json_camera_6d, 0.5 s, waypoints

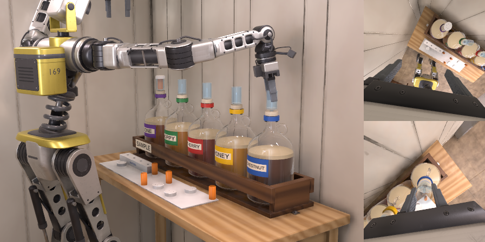R 301 -80 1603, 18 96 19, 7 18 -98, 37. L -281 -470 2113, 1 98 18, 77 11 -63, 110. Base. Camera 589, -1 -98 -18
{"right": {"position": [0.301, -0.080, 1.603], "rotation": [0.981, -0.192, 0.038, 0.073, 0.182, -0.981], "gripper": 0.037}, "left": {"position": [-0.281, -0.470, 2.113], "rotation": [0.642, -0.145, 0.753, 0.766, 0.111, -0.633], "gripper": 0.110}, "base": [0.000, 0.000, 0.000]}

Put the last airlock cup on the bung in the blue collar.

{"right": {"position": [0.301, -0.076, 1.604], "rotation": [0.981, -0.193, 0.038, 0.073, 0.182, -0.981], "gripper": 0.051}, "left": {"position": [-0.281, -0.470, 2.113], "rotation": [0.642, -0.147, 0.752, 0.766, 0.107, -0.633], "gripper": 0.110}, "base": [-0.001, 0.000, 0.000]}
